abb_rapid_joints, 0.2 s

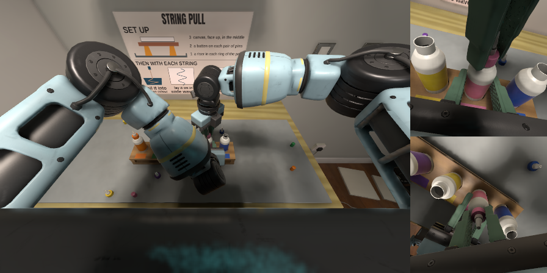R joints 114 12 -105 88 101 -77 28, 468 -9 1010, 0 1 -100, 72 -69 0, 23. L joints 117 -10 -136 112 -147 87 -35, 464 -9 953, 89 1 -45, 1 -100 -1, 38. Torso joints 489. Base. Head 0 50. Camera 127 0 1407, 64 0 -77, 0 -100 0
T_ROB_R: MoveAbsJ [114.3,11.6,-105.4,87.9,100.7,-77.0,27.5], vmax, fine, tool0;
T_ROB_R: g_MoveTo 23.2;
T_ROB_L: MoveAbsJ [117.3,-9.8,-136.4,112.1,-147.1,86.9,-34.8], vmax, fine, tool0;
T_ROB_L: g_MoveTo 37.5;
Set_torso [489.1];
Set_base [0.0,0.0,0.0];
Set_head [0.1,50.4];

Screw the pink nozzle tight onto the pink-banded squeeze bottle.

T_ROB_R: MoveAbsJ [114.8,11.3,-107.0,87.7,102.0,-75.5,54.4], vmax, fine, tool0;
T_ROB_R: g_MoveTo 18.3;
T_ROB_L: MoveAbsJ [116.9,-10.0,-136.6,111.8,-147.0,86.7,-35.0], vmax, fine, tool0;
T_ROB_L: g_MoveTo 32.7;
Set_torso [490.5];
Set_base [0.1,0.0,0.0];
